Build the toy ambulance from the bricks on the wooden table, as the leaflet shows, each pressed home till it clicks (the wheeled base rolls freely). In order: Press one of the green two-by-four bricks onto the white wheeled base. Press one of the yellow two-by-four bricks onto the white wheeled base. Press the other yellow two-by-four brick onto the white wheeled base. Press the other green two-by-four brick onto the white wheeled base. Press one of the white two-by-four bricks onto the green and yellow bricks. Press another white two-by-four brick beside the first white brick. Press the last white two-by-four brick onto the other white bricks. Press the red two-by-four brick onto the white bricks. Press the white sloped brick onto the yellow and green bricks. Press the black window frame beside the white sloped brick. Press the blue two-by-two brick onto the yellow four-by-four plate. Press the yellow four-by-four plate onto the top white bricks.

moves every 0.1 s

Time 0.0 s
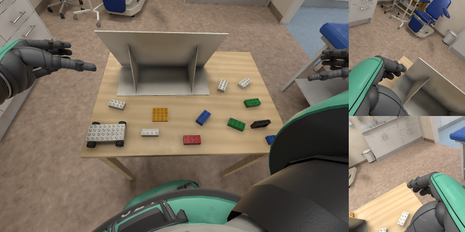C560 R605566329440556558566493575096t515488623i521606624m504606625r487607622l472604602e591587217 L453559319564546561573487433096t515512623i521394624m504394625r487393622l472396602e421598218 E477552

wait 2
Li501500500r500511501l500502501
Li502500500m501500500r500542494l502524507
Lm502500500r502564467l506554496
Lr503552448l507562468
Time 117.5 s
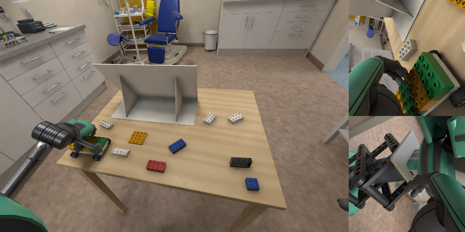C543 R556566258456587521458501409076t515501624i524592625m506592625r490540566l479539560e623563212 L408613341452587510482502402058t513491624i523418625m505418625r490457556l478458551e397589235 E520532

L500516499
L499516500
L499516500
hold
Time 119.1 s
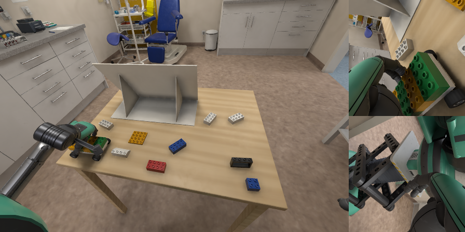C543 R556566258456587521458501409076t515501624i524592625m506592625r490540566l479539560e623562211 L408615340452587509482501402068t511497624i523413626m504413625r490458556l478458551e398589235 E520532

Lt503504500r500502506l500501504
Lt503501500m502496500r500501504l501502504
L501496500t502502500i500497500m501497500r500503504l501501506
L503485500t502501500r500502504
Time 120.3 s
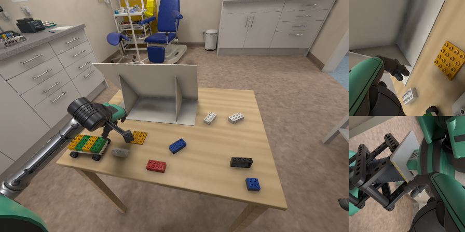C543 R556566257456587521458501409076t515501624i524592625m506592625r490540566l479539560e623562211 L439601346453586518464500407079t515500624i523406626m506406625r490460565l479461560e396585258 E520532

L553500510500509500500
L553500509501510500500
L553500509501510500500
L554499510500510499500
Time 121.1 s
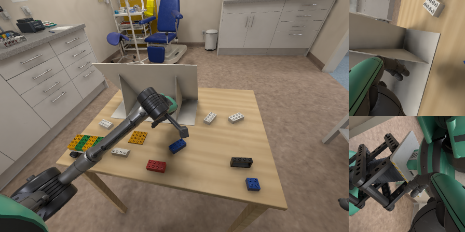C543 R556566257456588521458501409076t515501624i524592625m506592625r490540566l479539560e623562211 L487601356458585531440500420079t515500624i523406626m506406625r490460566l479461560e422592284 E520532

L553499510501510500500
L553500510500510500500
L552501509500509499500
L552501509501509499500
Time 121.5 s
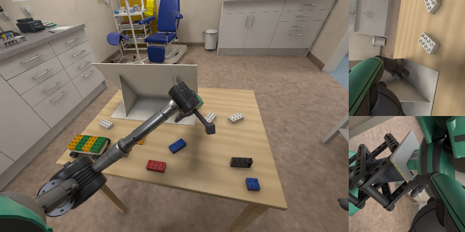C543 R556566257456588521458501409076t515501624i524592625m506592625r490540566l479539560e623562211 L510601360463585537429500429079t515500624i523406626m506406625r490460566l479461560e439592291 E520532

L552502509501509500500
L552504509501510500500
L552505510501510499500
L551506510501509499500
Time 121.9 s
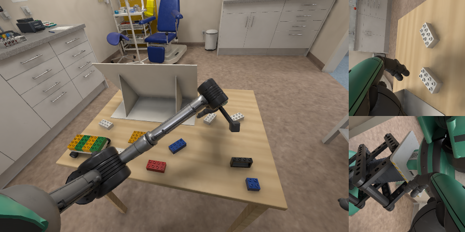C543 R556566257456588521458501409076t515501624i524592625m506592625r490540566l479539560e623562211 L532603365467584543420500439079t515500624i523406626m506406625r490460566l479461560e455588295 E520532

L551506509500509499500
L549507509500509499500
L546508509501509499500
L540510507501508499500
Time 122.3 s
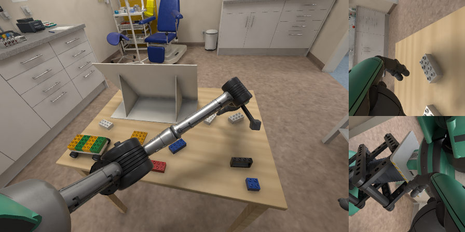C543 R556566257456587521458501409076t515501624i524592625m506592625r490540566l479539560e623562211 L553606369473584547413500450079t515500624i523406626m506406625r490460566l479461560e470582297 E520532

L533511506500506499500
L526512505500505499500e517485503
L520512504500504499500e510485505
L512511503e506490504
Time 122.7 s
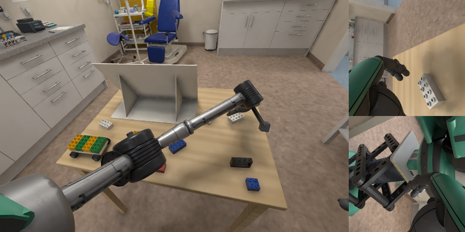C543 R556566257456587521458501409076t515501624i524592625m506592625r490540566l479539560e623562211 L564610371476584549410500456079t515500624i523406626m506406625r490460566l479461560e479576298 E520532

L507509501500501499500e504495501
L503505501
hold
hold
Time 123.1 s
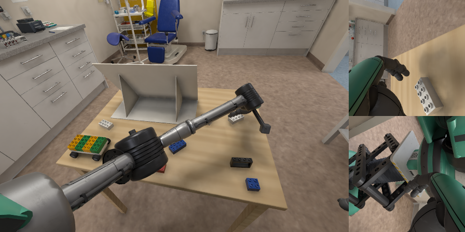C543 R556566258456587521458501409076t515501624i524592625m506592625r490540566l479539560e623562211 L565612371476584549410500456079t515500624i523406626m506406625r490460566l479461560e480574298 E520532

hold
L499507501e498499502
L498514502e497497504
L497517502e498497505
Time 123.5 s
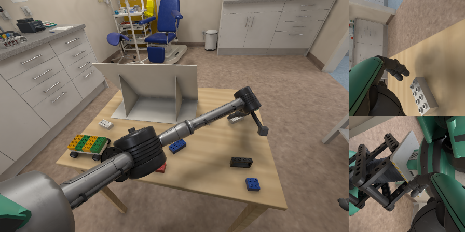C543 R556566257456587521458501409076t515501624i524592625m506592625r490540566l479539560e623562211 L565616371476584549410500456079t515500624i523406626m506406625r490460566l479461560e480574299 E520532

L498516502t500495500i500501500m500503500e499496503
L499513500500500500500t500493500i500504500m500505500e501498501
L500509500t500493500e502500499
Lt500494500i500504500m501505500e502502499
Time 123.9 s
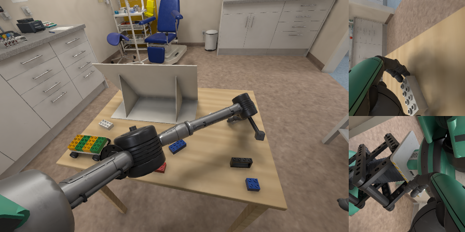C543 R556566258456587521458501409076t515501624i524592625m506592625r490540566l479539560e623562211 L565621372476584549410500456068t515494624i523410626m506411625r490460566l479461560e480573300 E520532

Lt500494500i500504500m501505500
Lt500495500m500505500
Lt500495500i501504500m500505500
Lt500500501i501504500m499500500
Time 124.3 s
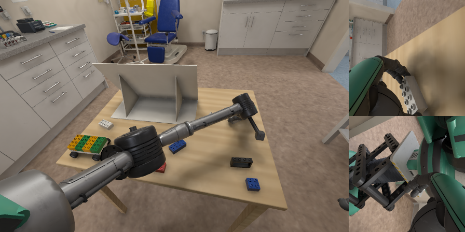C543 R556566257456587521458501409076t515501624i524592625m506592625r490540566l479539560e623562211 L565621372476584549410500456061t515490624i524414626m506415625r490460566l479461560e480573299 E520532

Li500504500m500499500
Lt500494500i500501500m500503500
Lt501481498i499505500m500509499r500500498l500499498
Lt502471495i499511499m500514497r500500497l501500497
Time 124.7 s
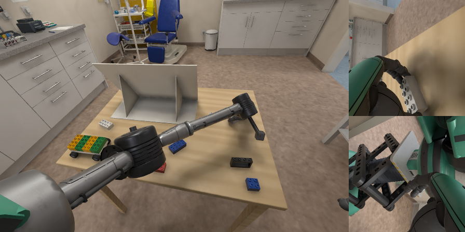C543 R556566257456587521458501409076t515501624i524592625m506592625r490540566l479539560e623562211 L565621372476584549410500456060t515489625i524414626m506415625r490460566l479461559e480573299 E520532

L500497500t502470494i499514499m500515497
L500493500t502470494i499515499m500516497r500500497l501499497
L499488500r500500497l501500497
L499484499m499516497
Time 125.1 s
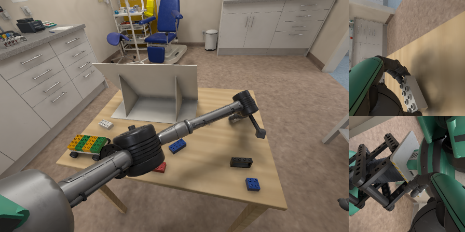C543 R556566257456587521458501409076t515501624i524592625m506592625r490540566l479539560e623562211 L564618372476584549410500456058t516488624i524415626m506415625r491460561l479460555e479573300 E520532

L500482499r500500497l500500498
L500483500
L500489500r500499497l500500498
L500496500
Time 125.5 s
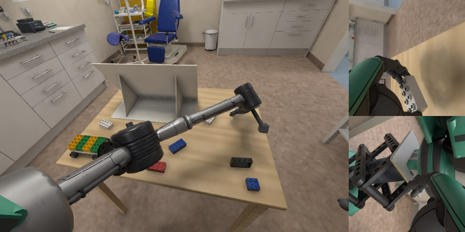C543 R556566258456587521458501409076t515501624i524592625m506592625r490540566l479539560e623562211 L564612372476584549410500456058t516488625i524415626m506415625r491460558l479460553e478571301 E520532

Ll500499498
Lr499499499
L498499499
L487496496500501501500
L474493493500503501500t501471494m500516497r500499499l500499499
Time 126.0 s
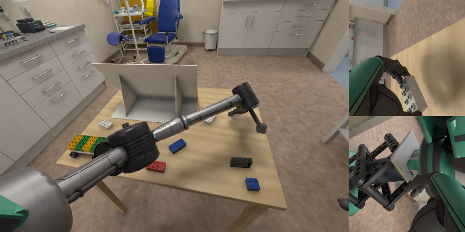C543 R556566257456587521458501409076t515501624i524592625m506592625r490540566l479539560e623562211 L561611371476584549410500457058t516488624i524415626m506415625r490459557l479459551e475572302 E520532

L462490491500505500500
L453489489499506500500
L448487487499506500500e439506505
L446487486499507500500
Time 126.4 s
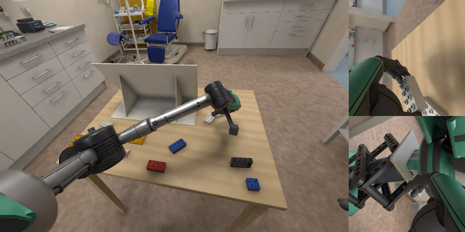C543 R556566257456587521458501409076t515501624i524592625m506592625r490540566l479539560e623562211 L544607366481584551407500464058t515488624i524415626m506415625r490458556l478458551e453577304 E520532

L446487486499507501500
L445488486499507501500
L445490486499507500500
L445491486499506500500
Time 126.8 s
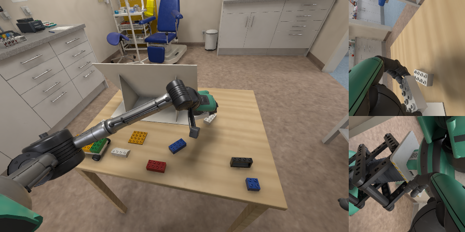C543 R556566257456587521458501409076t515501624i524592625m506592625r490540566l479539560e623562211 L519601360487584553403500476058t515488624i524415626m506415625r490458556l478458551e428576301 E520532

L445493486499506501500
L444495486499507501500
L444497486499507500500
L444498486499507500500
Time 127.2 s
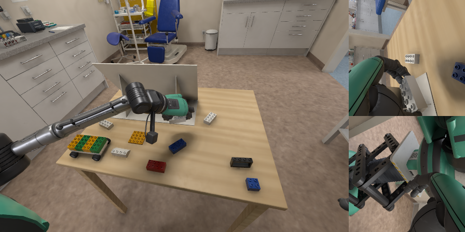C543 R556566257456587521458501409076t515501624i524592625m506592625r490540566l479539560e623562211 L496600353492584554401500485058t515488624i524415626m506415625r490458556l478458551e403567291 E520532

L444499486499506500500
L444499487499506500500
L444500486499507500500
L444500486500507500500
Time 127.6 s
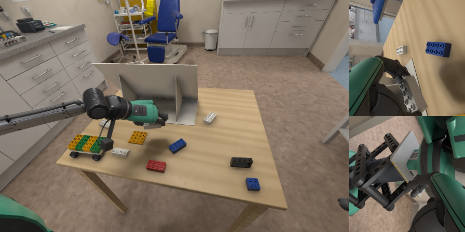C543 R556566257456587521458501409076t515501624i524592625m506592625r490540566l479539560e623562211 L473600347497584554400499496058t515488624i524415626m506415625r490458556l478458551e385545276 E520532

L444501486500507500500e486440464
L444500487499507500500e490456462
L443500488500506500500e493473462
L444501488500506500500
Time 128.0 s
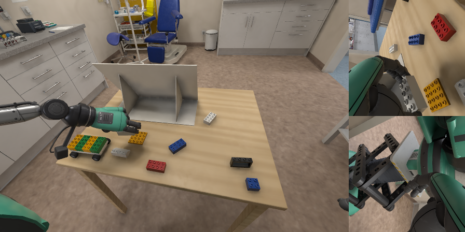C543 R556566257456587521458501409076t515501624i524592625m506592625r490540566l479539560e623562211 L449600341502584554400498505058t515488624i524415626m506415625r490458556l478458551e380525260 E520532

L445501488500506500500
L447501488500506499500
L453503489500506500500
L459504490500505500500
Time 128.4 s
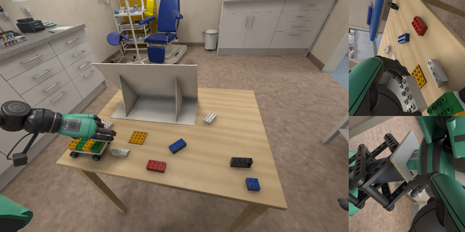C543 R556566257456587521458501409076t515501624i524592625m506592625r490540566l479539560e623562211 L429601336507584554401499514058t515488624i524415626m506415625r490458556l478458551e378524246 E520532

L466506492500504500500
L473507494500503500500
L482508496
L488507498499501501500
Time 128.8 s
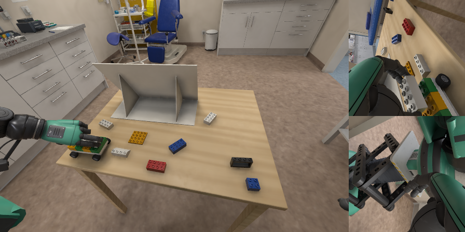C543 R556566257456587521458501409076t515501624i524592625m506592625r490540566l479539560e623562211 L419604333509584553402499518058t515488624i524415626m506415625r490458556l478458551e378525242 E520532

L494504499
hold
hold
hold
L499502500501500500500
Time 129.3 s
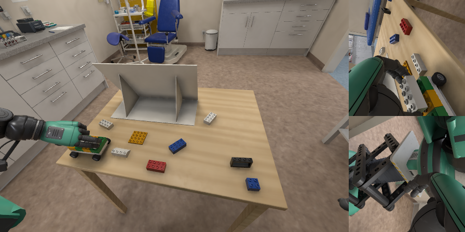C543 R556566257456587521458501409076t515501624i524592625m506592625r490540566l479539560e623562211 L417605333509584553402498518058t515488624i524415626m506415625r490458556l478458551e378525243 E520532

L498504500
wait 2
L500500500
hold
L500500500500500499500
